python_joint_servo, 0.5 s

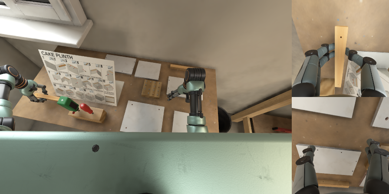R joints 3 -5 104 -5 -106 -91, 429 -213 63, 0 0 -100, 0 100 0, 126, tips 0 -75 146, 12 74 147, -12 74 147. L joints 18 48 52 45 -82 143, 432 640 59, 0 0 -100, 99 -16 0, 17, tips 0 17 144, 12 -17 146, -12 -17 146. Torso joints 765. Base. Camera 113 3 745, 42 0 -91, 1 -100 0
right.servo_j([0.052, -0.086, 1.807, -0.090, -1.859, -1.592])
right.gripper.move(0.126)
right.move_thumb(0.000, -0.075, 0.146)
right.move_index(0.012, 0.074, 0.147)
right.move_middle(-0.012, 0.074, 0.147)
left.servo_j([0.320, 0.839, 0.908, 0.793, -1.423, 2.496])
left.gripper.move(0.017)
left.move_thumb(0.000, 0.017, 0.144)
left.move_index(0.012, -0.017, 0.146)
left.move_middle(-0.012, -0.017, 0.146)
torso.move(0.765)
base.move(0.000, 0.000, 0.000)

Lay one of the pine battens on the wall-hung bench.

right.servo_j([0.057, -0.078, 1.808, -0.067, -1.864, -1.586])
right.move_thumb(0.000, -0.071, 0.146)
right.move_index(0.012, 0.070, 0.147)
right.move_middle(-0.012, 0.070, 0.147)
left.servo_j([0.321, 0.852, 0.919, 0.810, -1.438, 2.494])
left.gripper.move(0.002)
left.move_thumb(0.000, -0.016, 0.125)
left.move_index(0.012, 0.011, 0.132)
left.move_middle(-0.012, 0.011, 0.133)
